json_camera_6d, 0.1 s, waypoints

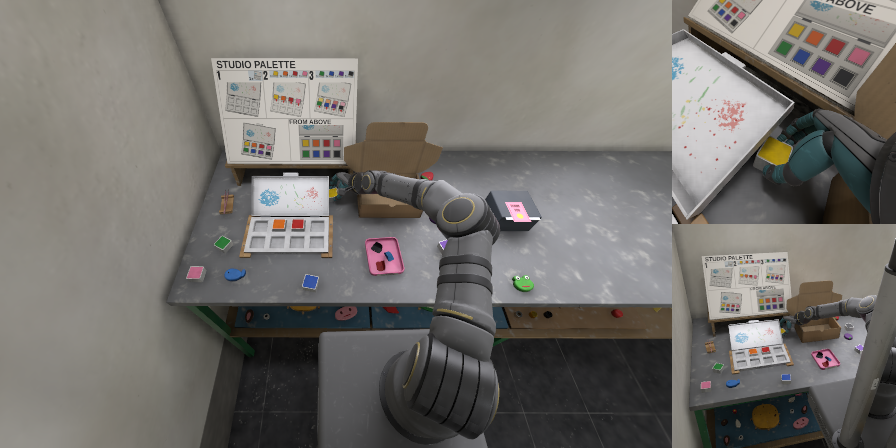R -7 -107 949, -42 52 74, -24 -85 46, 33, tips 13 15 104, 18 61 105, 4 61 105. Base. Head -1 54. Camera 732, 0 -59 -81
{"arm": {"position": [-0.007, -0.107, 0.949], "rotation": [-0.872, -0.015, -0.489, -0.245, -0.851, 0.464], "gripper": 0.033, "thumb": [0.013, 0.015, 0.104], "index": [0.018, 0.061, 0.105], "middle": [0.004, 0.061, 0.105]}, "base": [0.000, 0.000, 0.000], "head": [-0.025, 0.942]}

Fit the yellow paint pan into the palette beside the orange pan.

{"arm": {"position": [0.013, -0.102, 0.921], "rotation": [-0.877, -0.016, -0.481, -0.239, -0.853, 0.465], "gripper": 0.019, "thumb": [0.014, 0.033, 0.100], "index": [0.018, 0.049, 0.102], "middle": [0.004, 0.054, 0.104]}, "base": [0.000, 0.000, 0.000], "head": [-0.036, 0.937]}
